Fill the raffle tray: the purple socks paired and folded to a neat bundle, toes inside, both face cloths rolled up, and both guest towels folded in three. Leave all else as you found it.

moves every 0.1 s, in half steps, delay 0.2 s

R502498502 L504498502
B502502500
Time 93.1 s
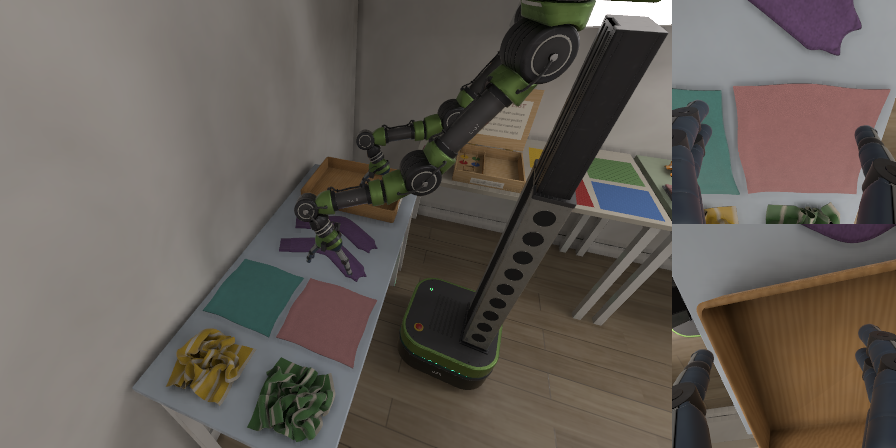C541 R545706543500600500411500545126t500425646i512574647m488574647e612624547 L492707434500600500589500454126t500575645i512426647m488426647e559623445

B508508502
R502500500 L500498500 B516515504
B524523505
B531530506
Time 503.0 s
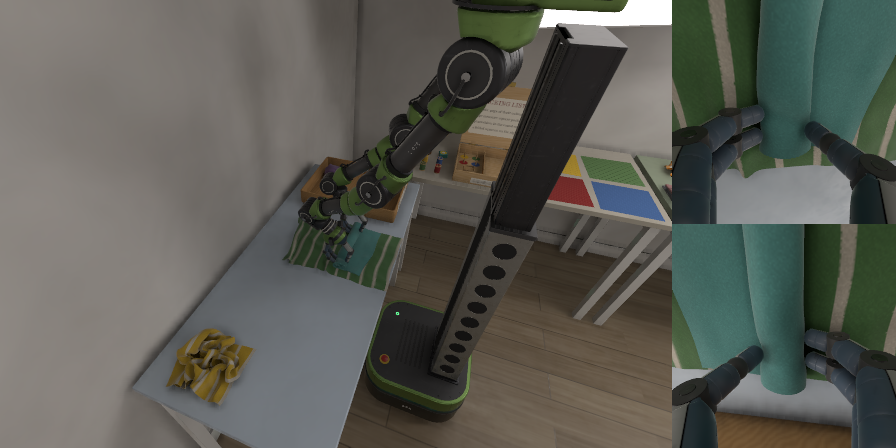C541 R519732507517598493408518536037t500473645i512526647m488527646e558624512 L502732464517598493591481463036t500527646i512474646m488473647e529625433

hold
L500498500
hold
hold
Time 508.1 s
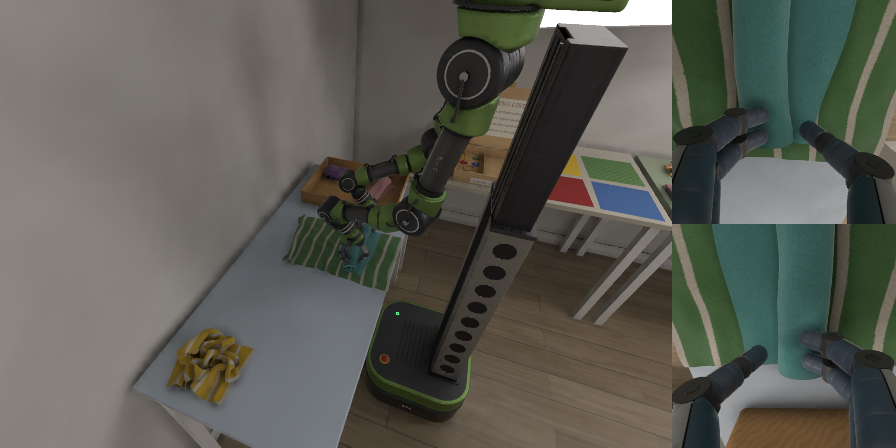C541 R532727502509600497408509537027t500477645i512521647m488522646e588635508 L515727459509600497593490464025t500521646i512479646m488479647e552635416

R494500503500500498500t500504500i500495500m500496500 L496500500t500495500i500505500m500505500
R494500503t500504500i500495500m500496500 L494500503500502498500t500495500m500505500
R494500503t500504500i500495500m500496500 L494500503t500495500i500504500m500505500
R494500503500500498500t500504500i500495500m500496500 L492500503t500496500i500505500m500505500
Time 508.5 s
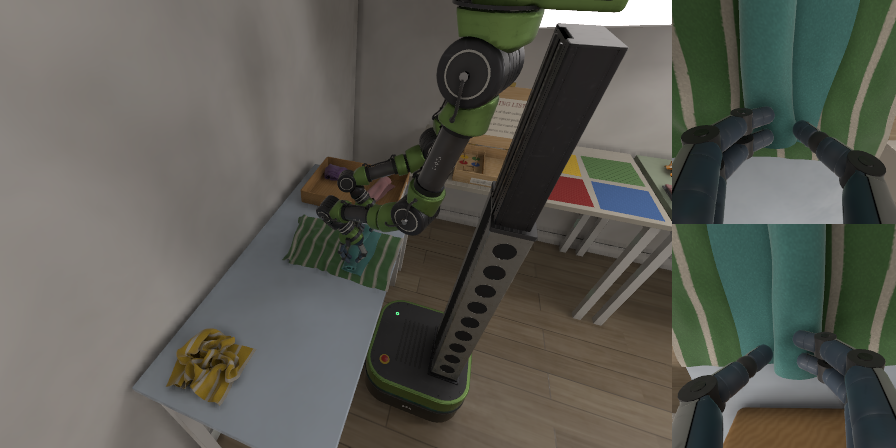C541 R531727503509600496408510537017t500482645i512515647m488518646e586635508 L514727459509600496593490464013t500515646i512485646m488485647e551635417

R494500503t500504500m500496500 L494500503
R494500501500500500500t500504500m500496500 L496500502t500496498i500503499m500503499
R500504500505500511500t500499500m500500501 L500504500503500512500t500499500i500502500m500501500
R506508497511500525500t500503499i500495499m500497499 L506508497509500525500
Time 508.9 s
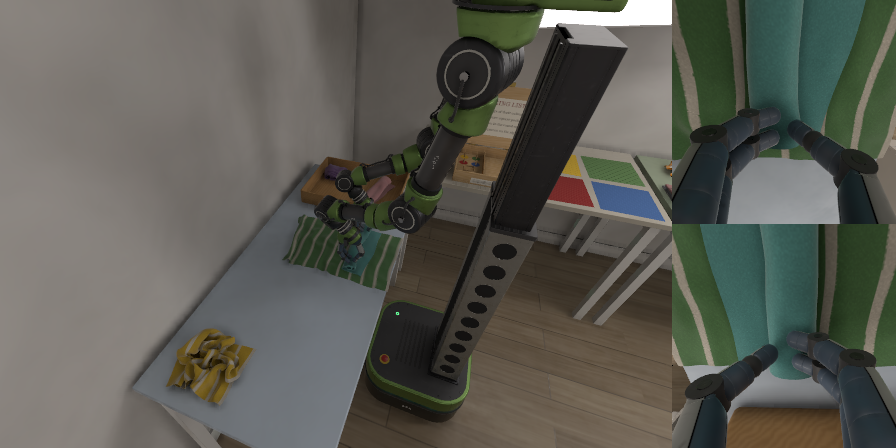C541 R529727503510599496408511537008t500487645i512510647m488513646e584634509 L513727460510599496592489463004t500511645i512489646m488490647e549634418

R511510495514498537500t500501501i500499500m500497500 L511510495514500535500t500501501
R513510494514498539500t500504499i500497499m500496499 L511510495514500537500
R510506497509500529500t500509496i500493497m500493497 L510506497511500527500
Rt500511495i500491496m500491496
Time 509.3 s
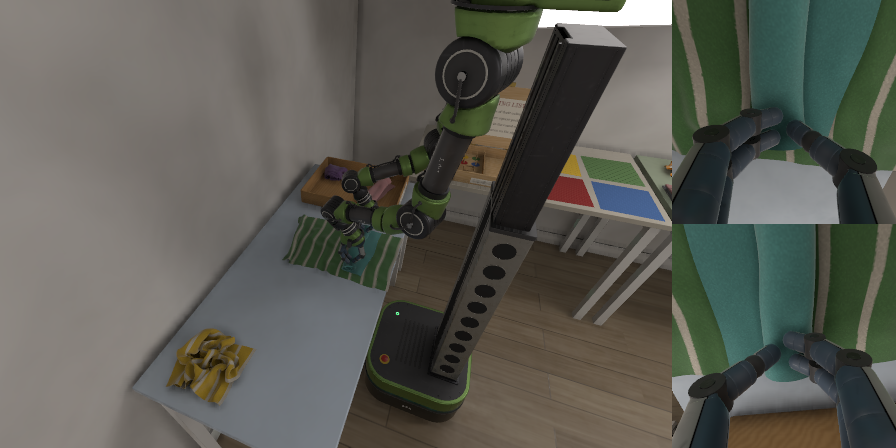C541 R530729503493600503407492536003t500489645i512508646m488511646e596636508 L513729460493600503593507463003t500511646i512490646m488490647e558636411

Rt500505498i500495498m500495498 L500502500
Rt500500501i500499500m500499500
Rt500498501m500501501
Rt500498501i500501500m500502501 Lt500501500
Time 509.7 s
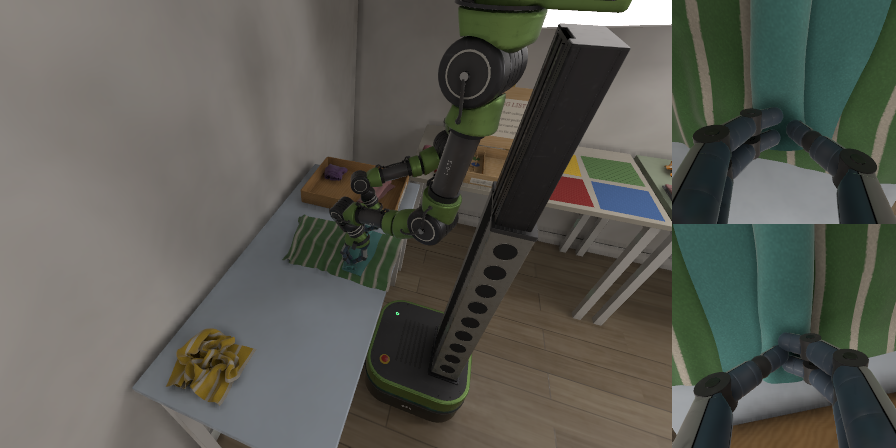C541 R530730503487599505408486537000t500495643i512504645m488505644e600636508 L513729460487599505592514464003t500511646i512490646m488490647e561636408

Rt500498501i500501501m500502501
R504498500502500502500t500498501i500502501m500502501 L504500500500500504500t500505500i500495500m500496500
R502498500508500513500t500493502i500507502m500507502 L504500500506500515500t500515500i500487500m500486500
R500498500511500527500t500485502i500516502m500515502 L502500500511500529500t500523499i500482500m500478499
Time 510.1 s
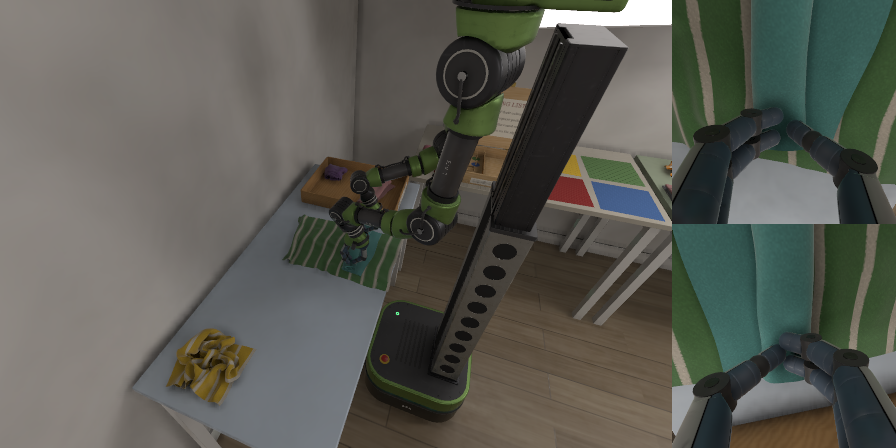C541 R530729503486599505408485537000t500493644i512505645m488507645e600636508 L514729460487599505592514464005t500512645i512490646m488489647e561636408

R502496500514500535500t500480501i500521501m500520501 L502498498514500535500t500523499i500484500m500478499
R504494498512500535500t500482500i500518500m500516500 L502496498514500535500t500517499i500491501m500489500
R500494500509498523500t500490500 L500496500509500525500i500496500m500499500
R496496500m500504500 L498496502t500498500i500499500m500504500
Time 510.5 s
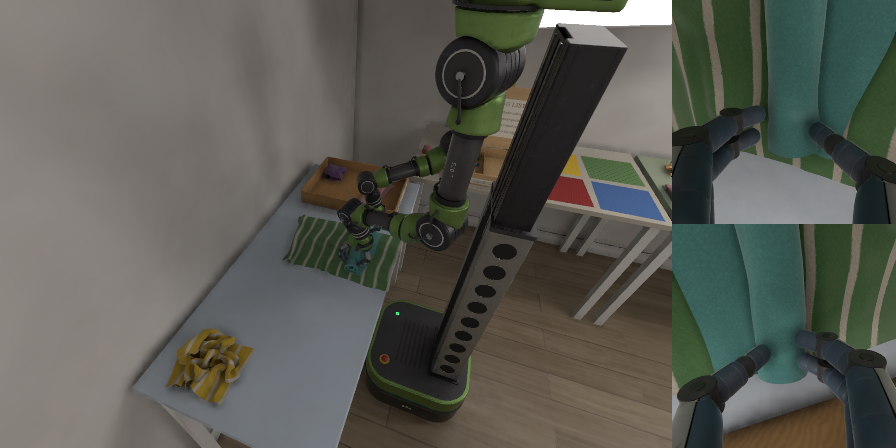C541 R530729503470595512412468535033t500474646i512524647m488524647e610636508 L513729460470595512588532465049t500536644i512472646m488467646e568636401

R494496503 L492496503t500492501m500504501
R492498503500500502500 L492498503t500492501
R494498503 L492498503t500493501
R494498501 L496498502
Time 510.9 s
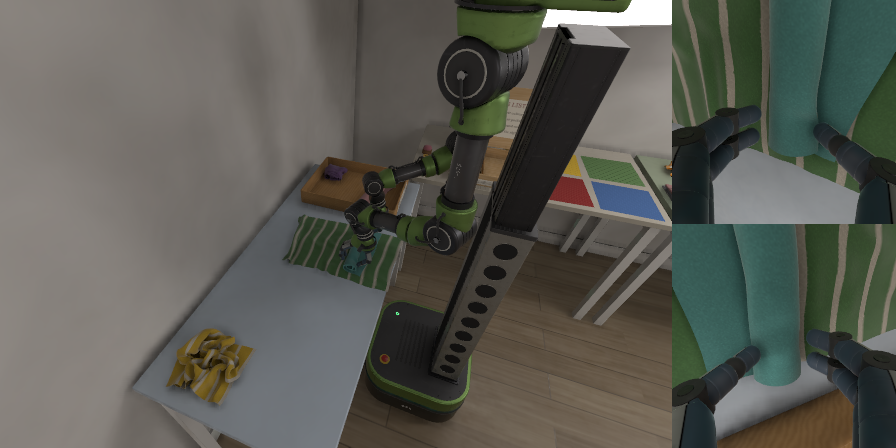C541 R529728504466593514413463534041t500470646i512529647m488528646e612636508 L512729460465593513586538466044t500533645i512471647m488471647e569636399

R496496500 L496496502t500497500
R496496500 Lt500498500
R496496502 L496496500
R496498502500500498500 L496498500500500496500
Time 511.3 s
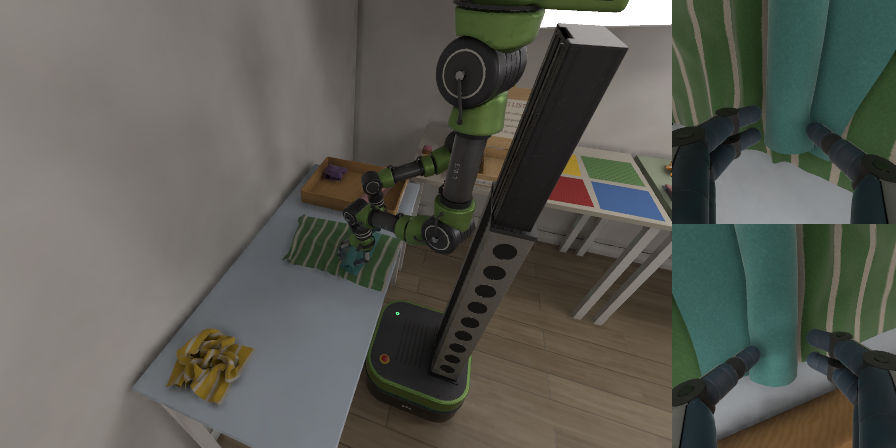C541 R528728504465593514414463534041t500470646i512529647m488528646e611636508 L511728461465593513586538466039t500528645i512471647m488472647e569636400

R496502502494500487500 L494502503494500487500
R494506503491500473500 L492506503491500473500t500501500
R492508503486500463500t500501500 L492508503486500465500
R492508503485500459500 L492508503485500459500t500502500
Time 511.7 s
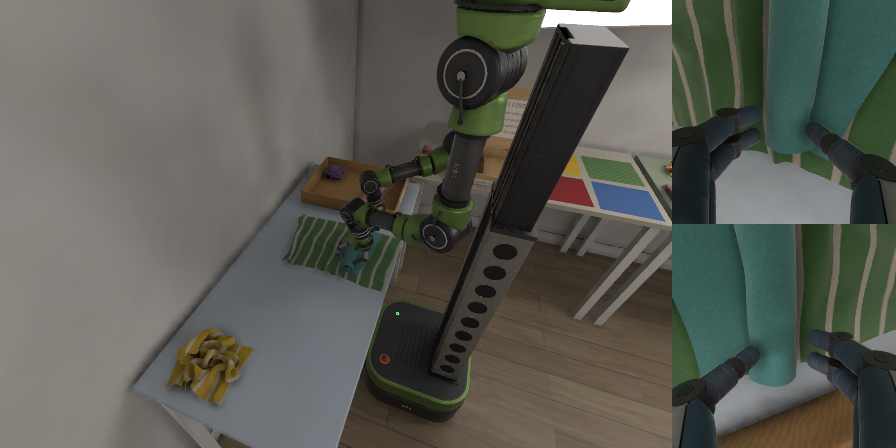C541 R527728504471595512411469535042t500470646i512529647m488528646e607636508 L510729461471595511588531465039t500528645i512471647m488472647e566636404

R492508503483502460500 L492508503483500460500
R494508503485500459500 L494508503483500460500
R496510502485500459500 L496510502483500460500
R498508500486500461500 L498508502486500461500
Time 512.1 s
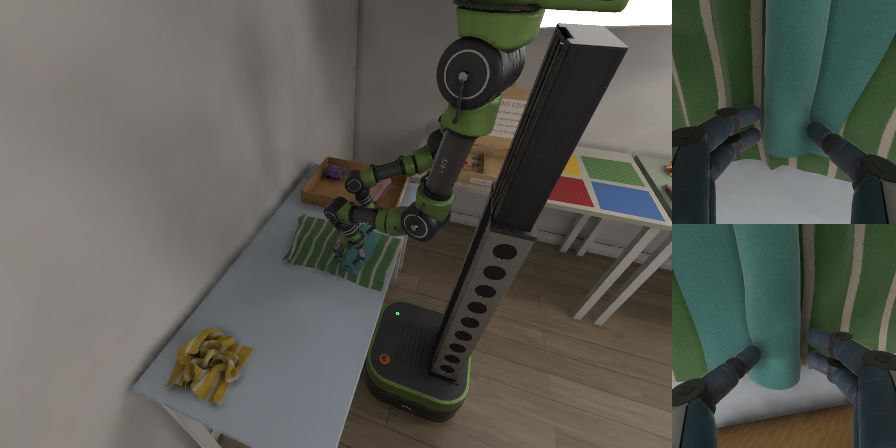C541 R526730505494600503407494537041t500471646i512529647m488528646e590635508 L509731461494600502593506463040t500530645i512471647m488472647e554635415

R498504500489502471500 L498504500489500473500
L500500500494500485500
hold
hold
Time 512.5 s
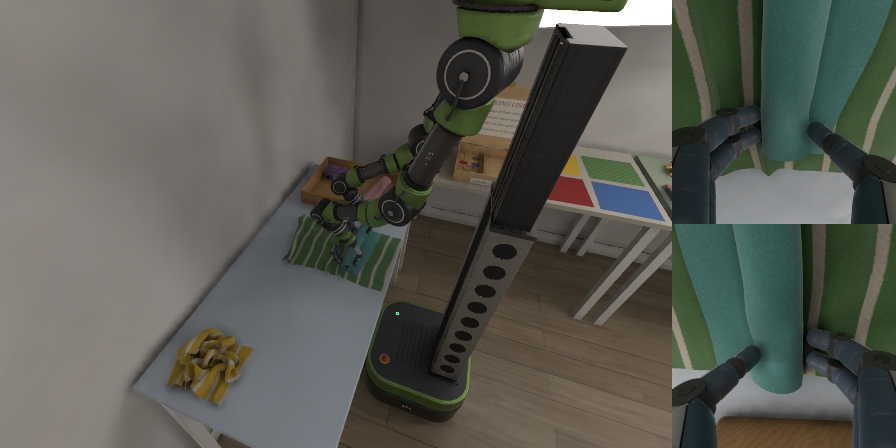C541 R526732505513599495408513537041t500471646i512529647m488528646e575632509 L509732462512599495592487463041t500530645i512471647m488472647e542632424

Lt500500501
hold
hold
R502500500500500502500 L502500500500500502500t500500499
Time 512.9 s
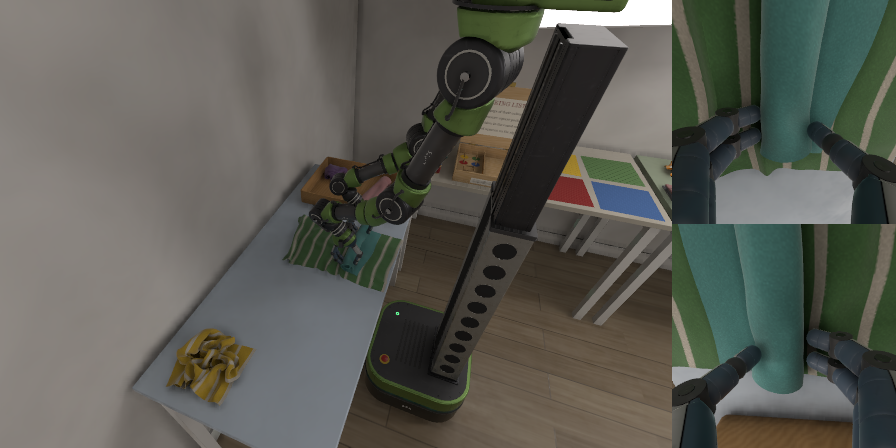C541 R526731505513599495408514537041t500471646i512529647m488528646e575631509 L510732461513599495592486464041t500530646i512471647m488472647e542632424

R512500497503498506500 L509500495503500506500
R523498491503498512500 L521498492503500512500
R527494489504500514500 L525494489506500513500
R525492491504500514500 L525492489506502513500
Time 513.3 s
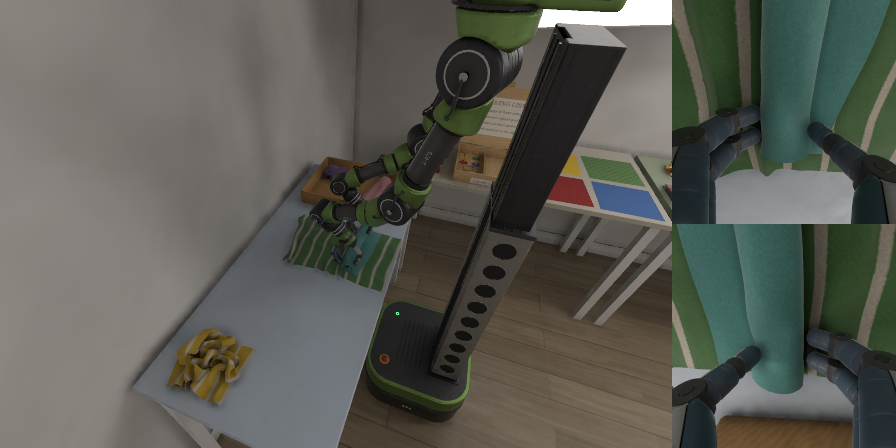C541 R527732504510599496408511536041t500471646i512529647m488528646e579633509 L510732461510599496592489463041t500530645i512471647m488472647e545633422

R521490492503500510500 L521490492505502509500
R519492494503500508500 L519492492503500508500
R519492494 L519492492
R521492492 L521492492
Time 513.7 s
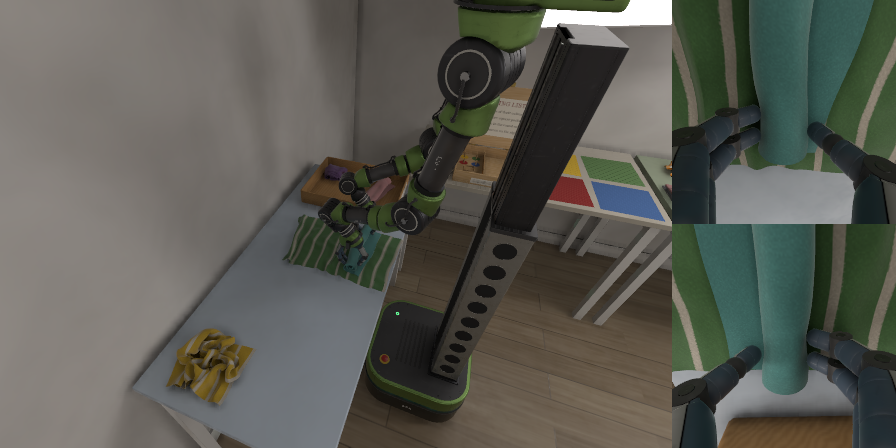C541 R531730503504600498407504537041t500471646i512529647m488528646e588635508 L514730460503600499593496463041t500530645i512471647m488472647e552635416

R523490491 L523490491
R525490489 L525490491
R527492489 L527492491
R527494489 L527494489
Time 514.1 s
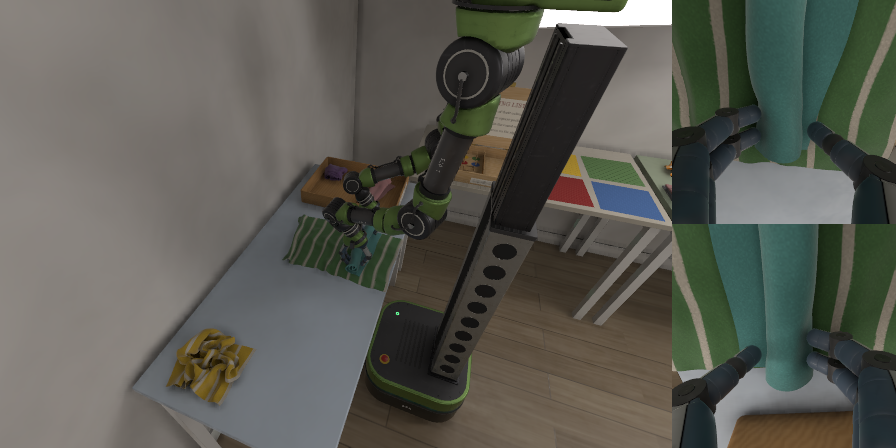C541 R534729502503600499407503537041t500471646i512529647m488528646e594636508 L517729458503600499593497463041t500530645i512471647m488472647e557636412

R527494491 L527494489
R529496491 L527496489
R529496489 L529496489
R531498488 L529496489
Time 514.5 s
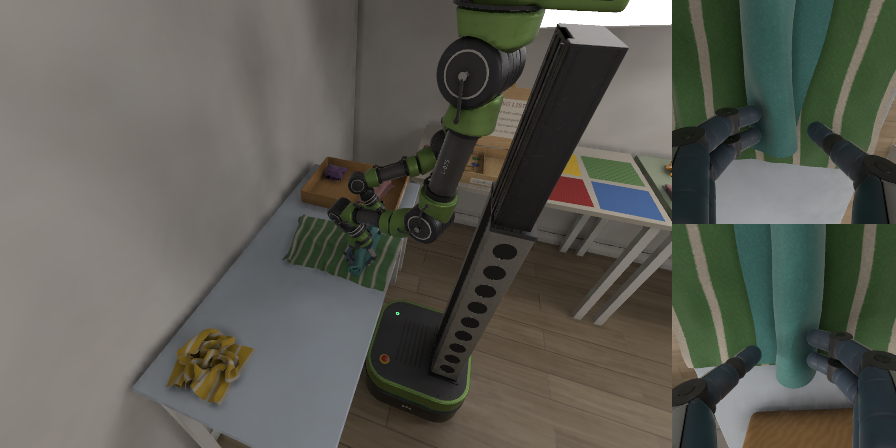C541 R539728500503600499407503537041t500471646i512529647m488528646e599636508 L522728456503600499593497463041t500530645i512471647m488472647e560636409

R529498489 L531498488
R531498488 L531500486
R531500488 L531500488
R531500488 L533500486m500500499
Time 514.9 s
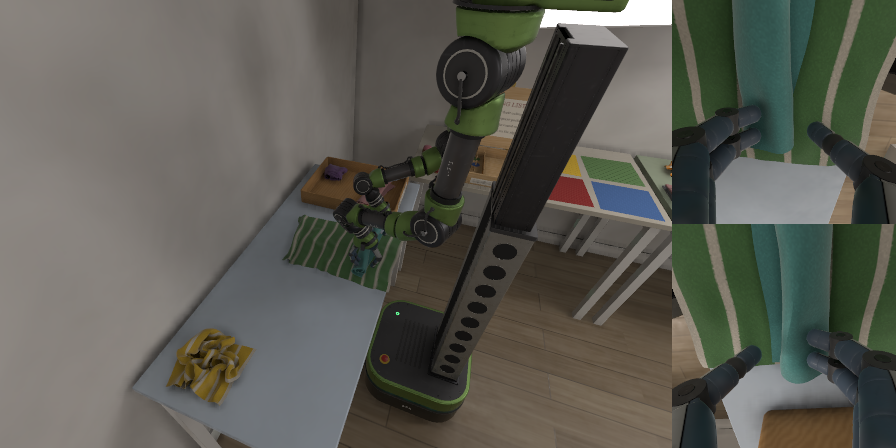C541 R543728498503600499407503537041t500471646i512529647m488528647e604636508 L527728455502600499593497463041t500530645i512471647m488472647e564636406

R533500488 L531500488
R529498489 L531500488
R523500491 L521500492
hold
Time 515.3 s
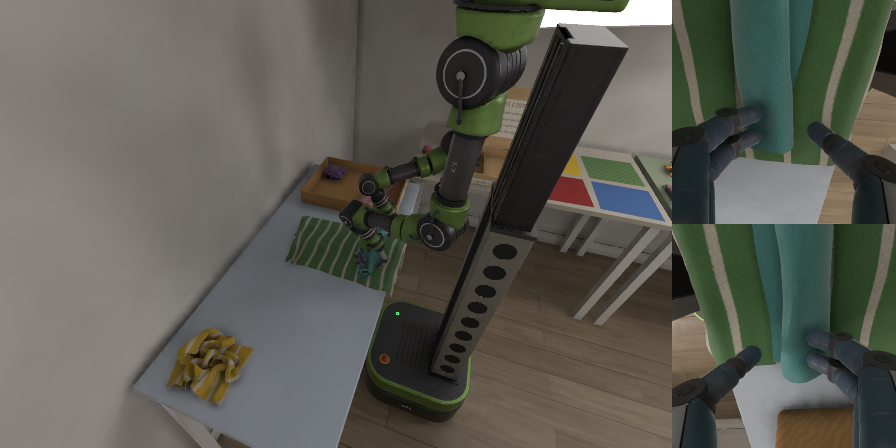C541 R549728496503600499407503537041t500471646i512529647m488528647e609636508 L532728452502600499593497463041t500530645i512471647m488472646e567636402

hold
hold
hold
hold
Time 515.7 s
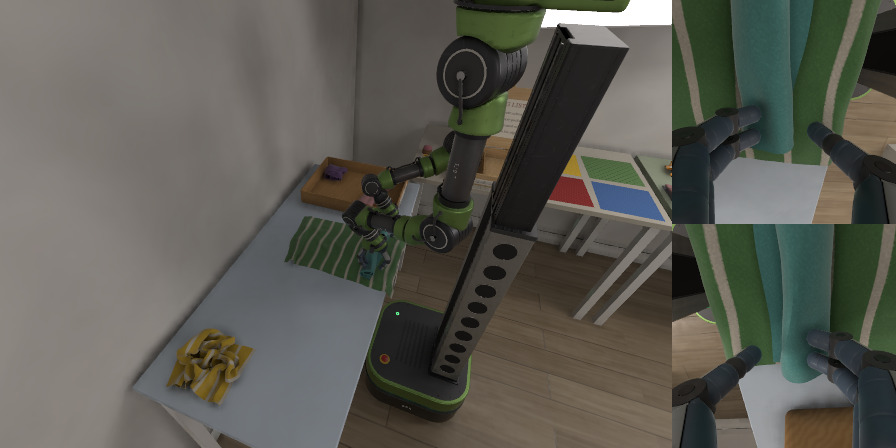C541 R550728495503600499407503537041t500471646i512529647m488528647e610636508 L533728452503600499593497463041t500530645i512471647m488471646e568636401

Lm500500501
hold
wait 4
R500494498502500504500t500492500i500507500m500507500 L502494500502500504500t500508500i500492500m500492500
R500490498505500509500t500486500i500513500m500514500 L502488500503500510500t500513500i500487500m500484499
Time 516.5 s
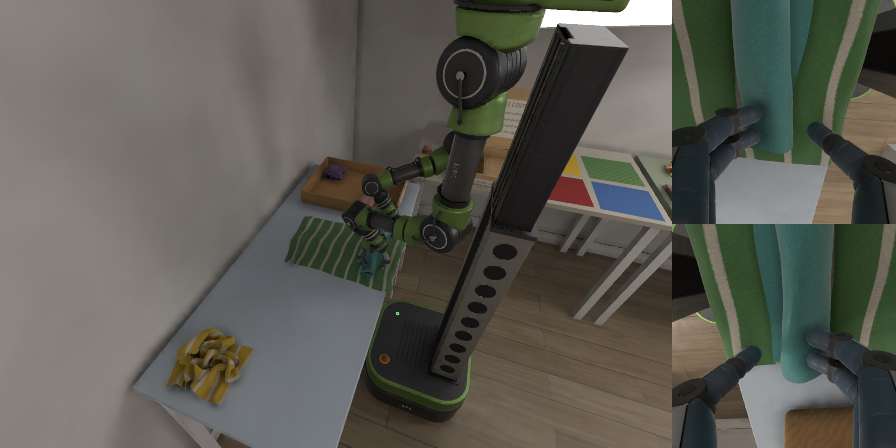C541 R550728495503600499407503537041t500471646i512529647m488528647e610636508 L533728452503600499593497463041t500530645i512471647m488471647e568636401

R500486498506500513500 L502484500506500513500m500484499
R498484500506500513500 L498484502506500513500m500492499
R494488503505500511500m500503500 L496488502505500511500m500499500
R492494503503500510500 L491494505503500510500
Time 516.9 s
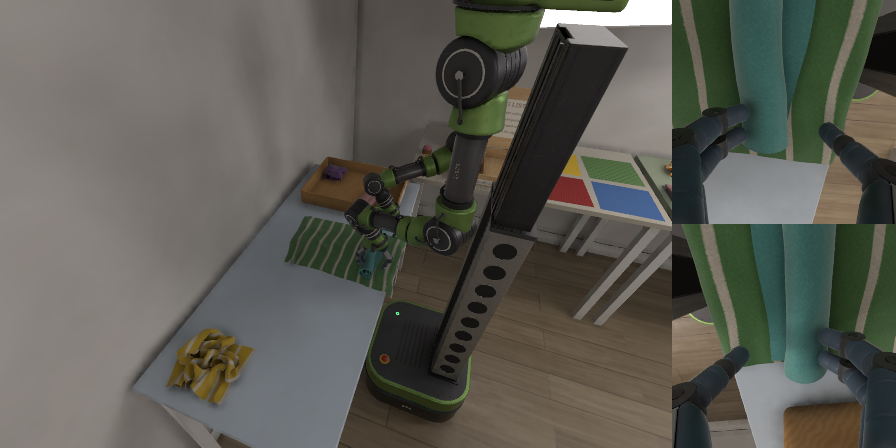C541 R549726495497600502407497537066t500458646i512541647m488541647e614636509 L533726452497600501593504463067t500542645i512459647m488456646e570636398

R487502506 L487500506
R485506506500500502500 L485506506
R483512506500500498500 L483512506500500498500
R485516506500500496500 L485518506500500496500
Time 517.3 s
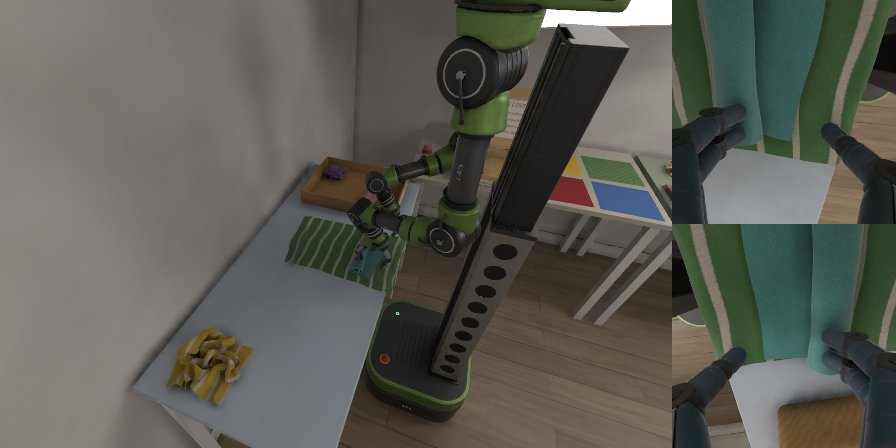C541 R547726496493600503407492537068t500457646i512541647m488542647e614636509 L531725453492600503593508463067t500543645i512459646m488458646e570636398

R487522506497500494500 L485522506499500494500
R487526506497500492500 L488526503497500492500
R492528503497500490500 L490526503495500491500
R494526503497500488500 L494526503495500489500
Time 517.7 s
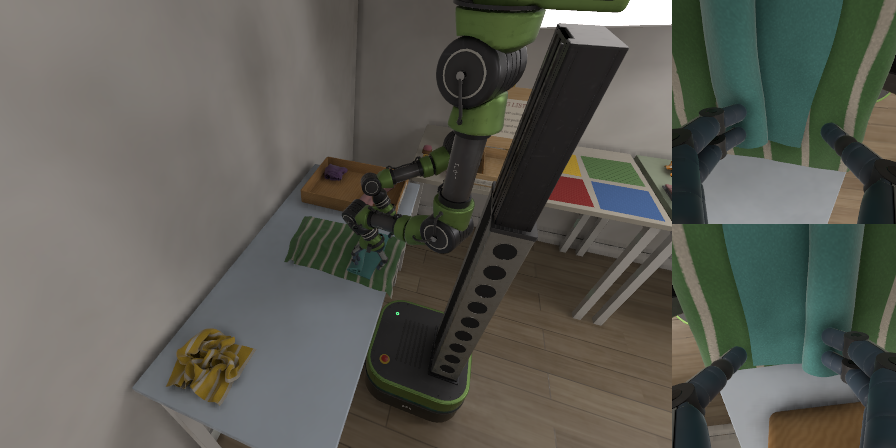C541 R545729497496600502407496537068t500457646i512542647m488542647e608636508 L528729454496600502593505463067t500543645i512458646m488458646e567636402

L498518502
R500510500497500494500
Ri500502501 Li500498500
Ri500503501 Li500497501m500497502
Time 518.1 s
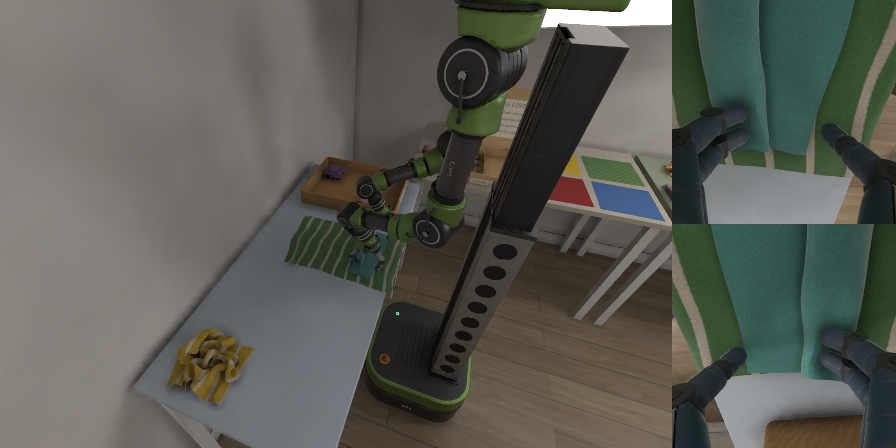C541 R544732498500600500407500537067t500457646i512540646m488541646e603636508 L527731455499600500593501463065t500543645i512460646m488460646e564636406

Lm500497501
Li500498501
R502502500t500508500i500492501m500492500 L498502496497500494500t500495500i500505500m500505500
R502492500t500512500i500488501m500488501 L494498497495498491500
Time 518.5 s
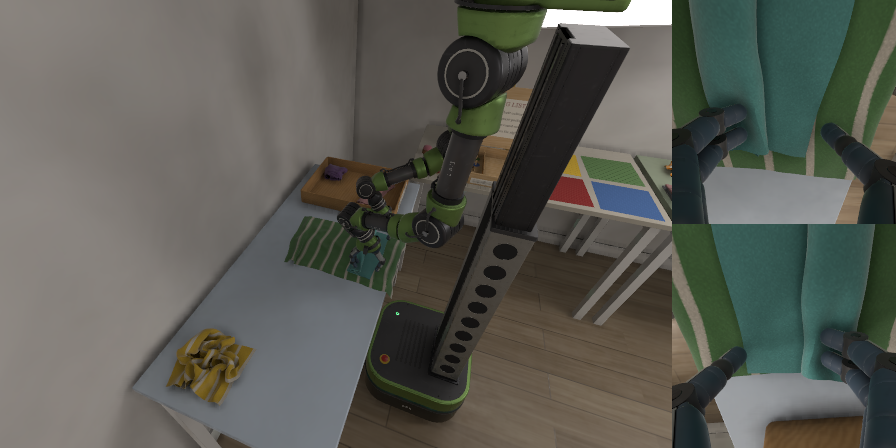C541 R544732498500600500407500537067t500457646i512540646m488541646e603636508 L527732455500600500593500463066t500543645i512459646m488459646e563636406

R502484500t500512500i500488501m500488501 L490494497494498487500t500495500i500505500m500505500
R502476500t500512500i500488500m500488500 L492492497494498487500t500495500i500505500m500505500
R504472500t500512500i500487500m500487500 L492492497494498487500t500495500i500505500m500505500
R504470500t500513500i500487500m500487500 L494490499495500489500t500495500i500505500m500505500
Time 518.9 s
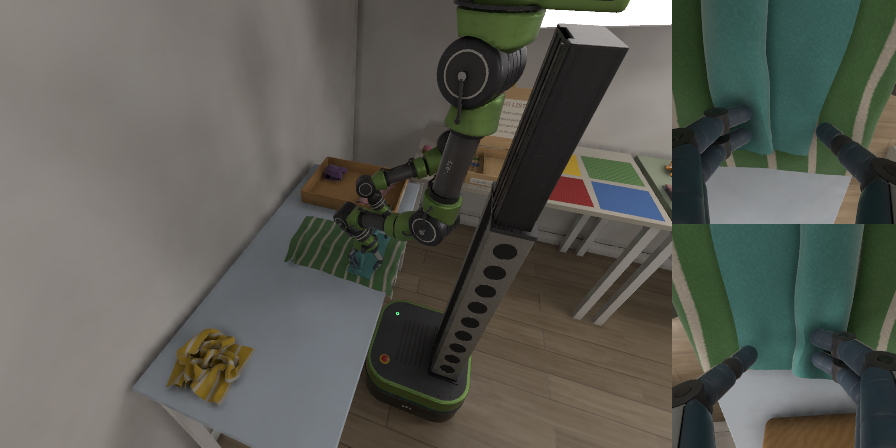C541 R543730498501600500407501537042t500470646i512529647m488530647e604637508 L525731455505600498593495463055t500537645i512464646m488464646e561636408

R503464506502502504500t500513500i500487500m500487500 L494492501t500495500
R496456519505504511500t500502499i500498499m500498499 L494492501497500494500t500495500i500504500m500504500
R493448531508508519500t500507497i500494498m500493498 L494496503t500495500i500504500m500504500
R494444537511508523500t500502499i500498499m500498499 L494498503t500495500m500504500
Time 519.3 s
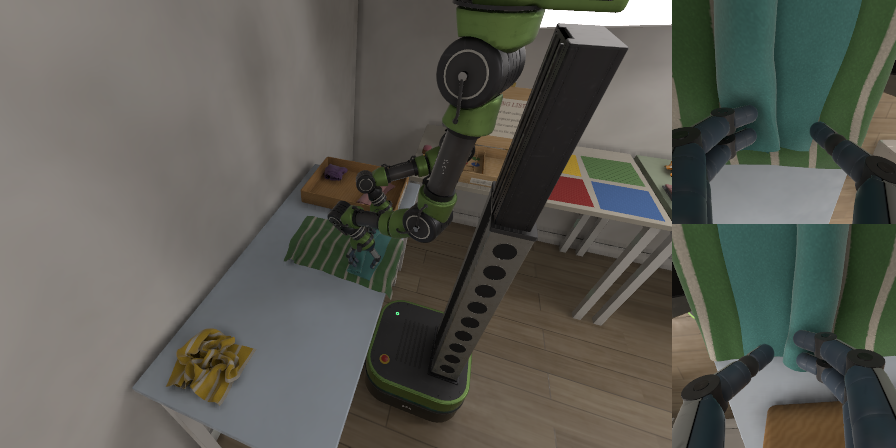C541 R543724499499600501407499537015t500484646i512515647m488517647e608636508 L524729455510599496592489463044t500531645i512469646m488469646e558636411

R493444541511510523500t500508498i500494498m500494498 L494500503t500495500i500504500m500504500
R491448545511508523500t500511496i500491497m500491497 L494500503t500496500i500504500m500504500
R490458551510508521500t500513494i500489496m500489496 L494500503t500496500m500504500
R490470557510508519500t500497503i500502502m500501502 L494500503t500496501i500504501m500504501
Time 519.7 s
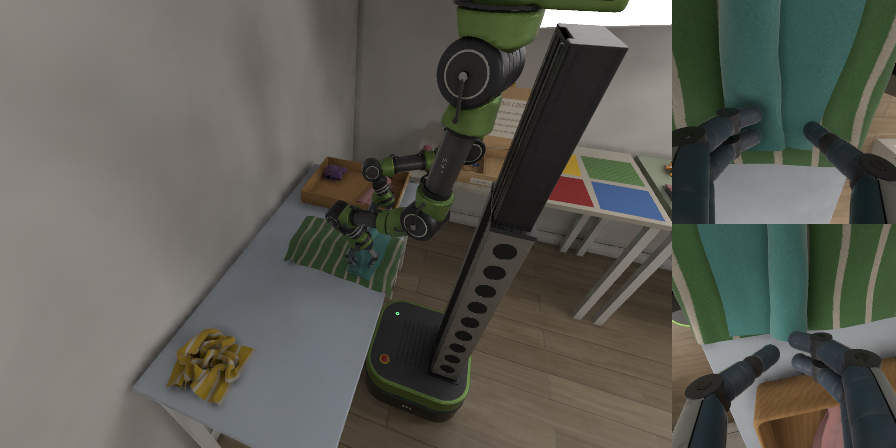C541 R541714506486599507411485542002t500491643i512510644m488511645e617636507 L523729456511599496592488463034t500525645i512474646m488473646e557636412

R489478564512508519500t500494503i500504502m500504502 L494500503t500496501m500504501
R489484566512508517500t500495503i500504502m500504502 L494500503t500495500i500504500m500504500
R490486568512508517500t500496502i500502502m500501502 L494500503t500494499i500505500m500505500
R490486568510508517500i500501501m500501501 L494502501t500494499i500505500m500505500
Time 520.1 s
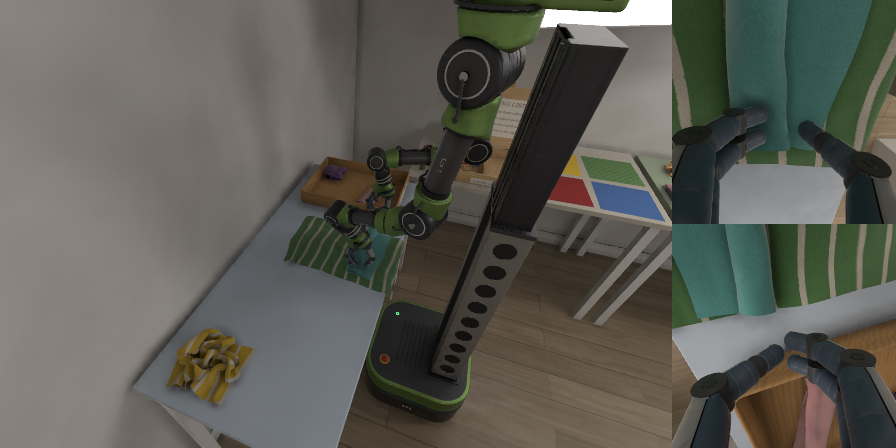C541 R539710517476596513415472545002t500491644i512510645m488510645e622635506 L522729456511599496592488463024t500520646i512478646m488478647e555636413

R490486568510508515500 L494502501t500495500i500504500m500505500
R490486568512508515500 L494502501t500495500i500504500m500505500
R488486568512508515500 L494500503i500504500m500505500
R490486568512508517500 L494500503i500504500m500505500
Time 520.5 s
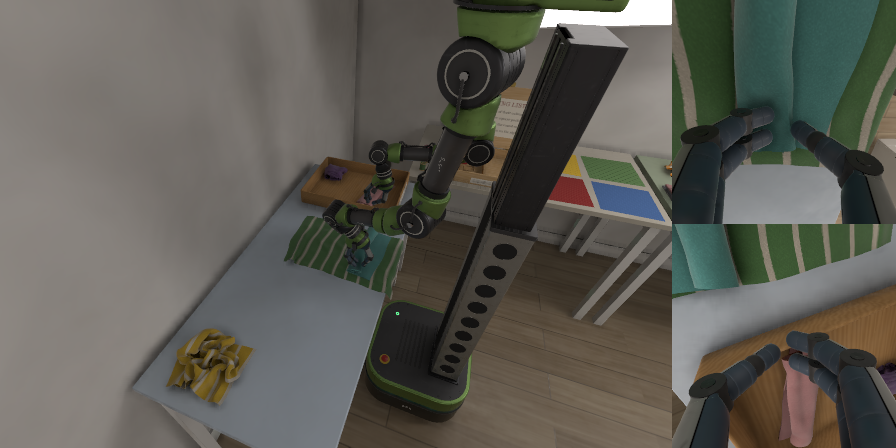C541 R537708529468593520420462547006t500488645i512511646m488511646e623635503 L520730457511599496592488463012t500513645i512484646m488484647e554636414

R490486568510508517500 L494500503i500504500m500505500
R490486568510508517500 L496500500t500497499i500501500m500502499
R487486566510508517500 L500502500503500508500t500491496i500505498m500506497
R487484566512508517500 L504504498508500521500t500485494i500509497m500510496
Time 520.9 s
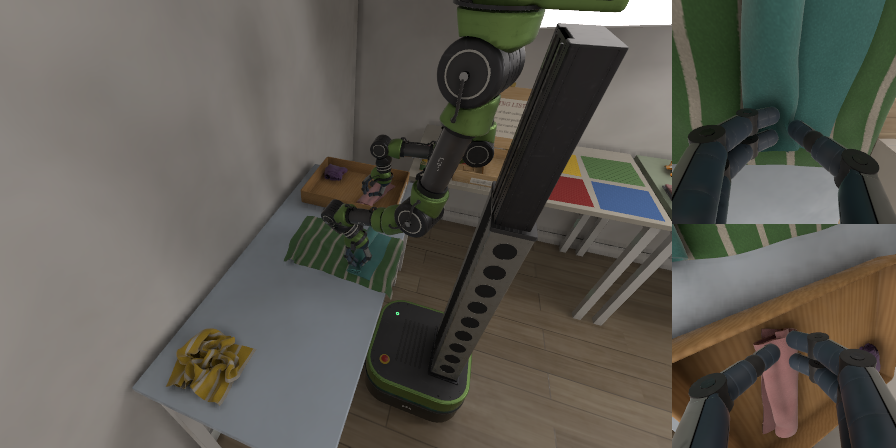C541 R535705541461588527426452548006t500488645i512511646m488511646e622635501 L519730457511599496592488463006t500512645i512488646m488489647e553635415

R490484568512508515500 L506504497512500533500i500508497
R490486568512508515500 L509504495514500539500t500493497
R492488555510506513500 L509502495514500533500t500495498i500505498m500504499
R496492533 Lt500497499i500503499m500502500
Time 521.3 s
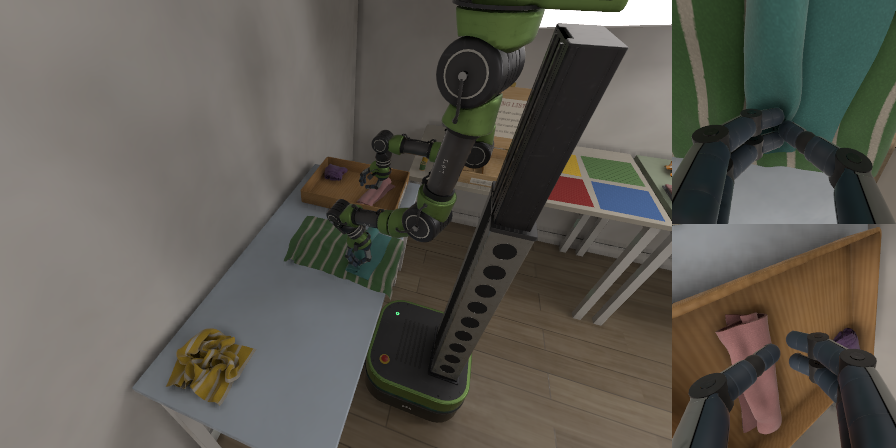C541 R532703553454582534433443548006t500488645i512511646m488511646e620635499 L520730457496600501593504463000t500504643i512491645m488493644e561636408

Lt500499500i500501500m500501500
Lt500501501m500499500
R500500500 Li500500501
Lt500502501m500498501
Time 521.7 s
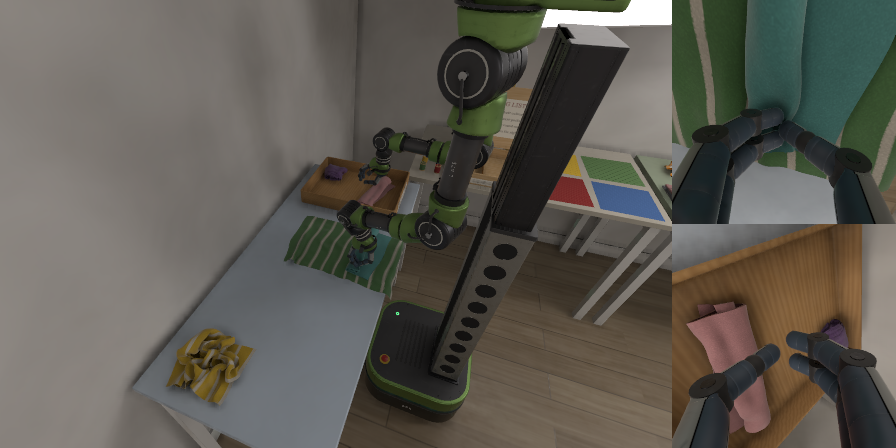C541 R531702557452579537436439547006t500488645i512511646m488511646e619635499 L520730457487599505592514464000t500505643i512491645m488493645e565636404

Li500499500
hold
Lt500501501i500499500
Lm500499501
L500500498 B500499500
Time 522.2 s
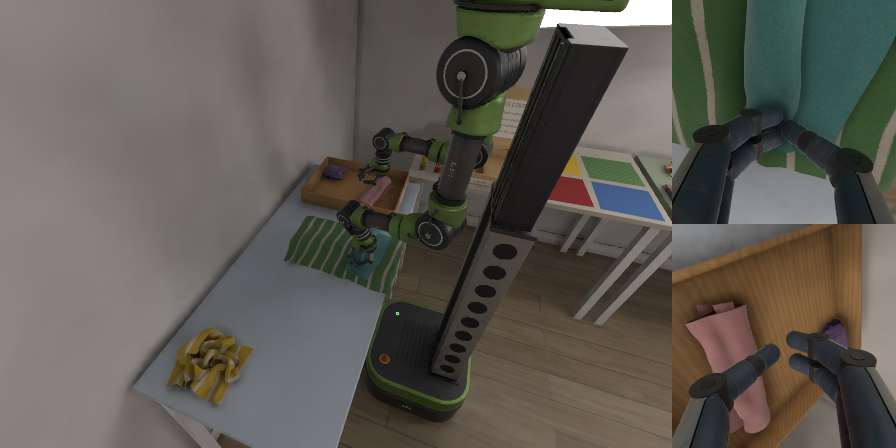C541 R531702557452579537436439547006t500488645i512511646m488511646e619635499 L520731457487599505592514464000t500507644i512490646m488492646e565636404

L499500494 B501497500
L501500488 B502495500
L500500484 B502493500
L501500478 B503491500
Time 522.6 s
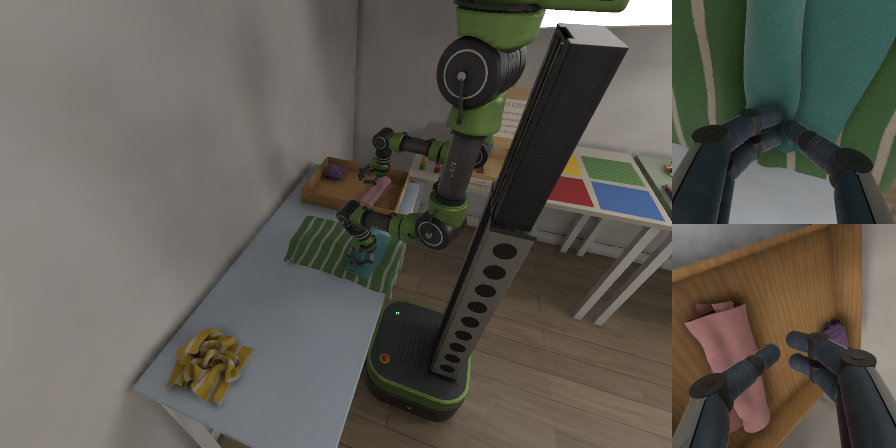C541 R531702558452579537436439547006t500488645i512511646m488511646e619635500 L520731457487599505592514464000t500507645i512490646m488491646e565636405

L501500474 B504489500
L501500470 B504488500
L498500466 B504487500
L500500464 B505486500
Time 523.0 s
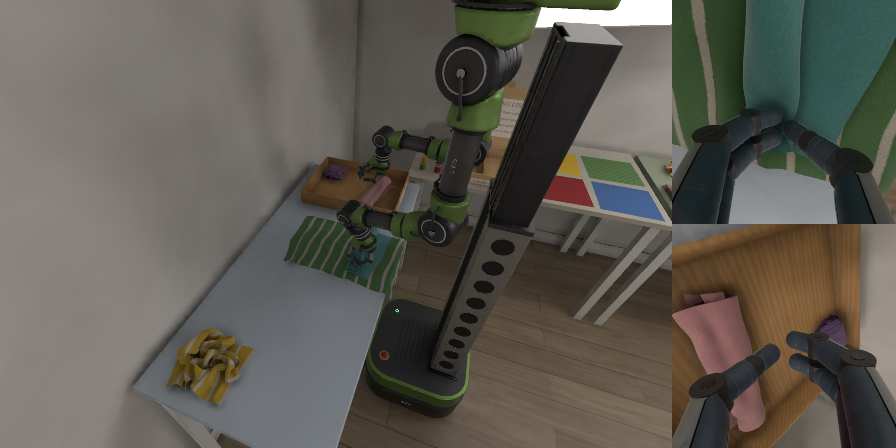C541 R532702563452579537436439547006t500488645i512511646m488511646e619635505 L520731458488599505592514464000t500507645i512490646m488491646e568636408

L500500462 B505486500
L500500462 B505486500
L499500460 B505486500
L500500462 B505486500
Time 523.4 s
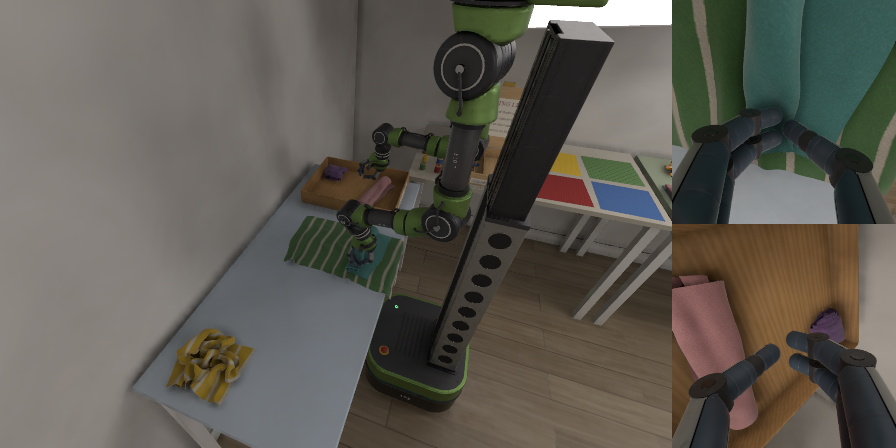C541 R532702570452580537436439547006t500488645i512511646m488511646e620635511 L520731458488599505592514464000t500507645i512490646m488491646e571636412

L500500464 B504487499
L500500468 B503488499
L501500470 B503490500
L501500476 B503492501
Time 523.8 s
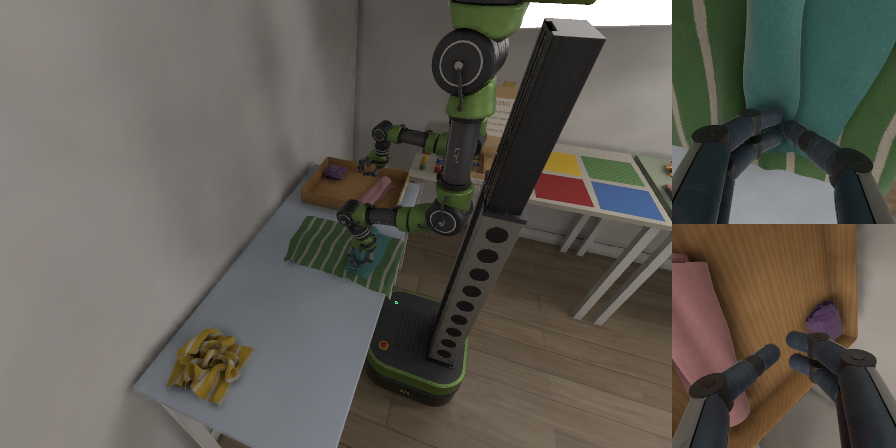C541 R533702576452580537436439547006t500488645i512511646m488511646e620635517 L520731458488599505592513463000t500507645i512490646m488491646e575636417

L500500480 B502494500
L500500484 B502496500
hold
hold
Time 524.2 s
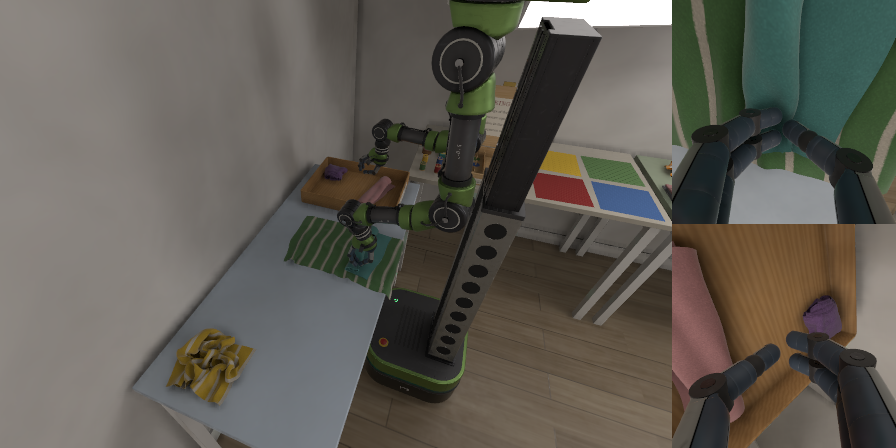C541 R533702579452580537436439547006t500488645i512511646m488511646e620635520 L520730457487599505592514464000t500507645i512490646m488491646e577635420

hold
hold
hold
hold
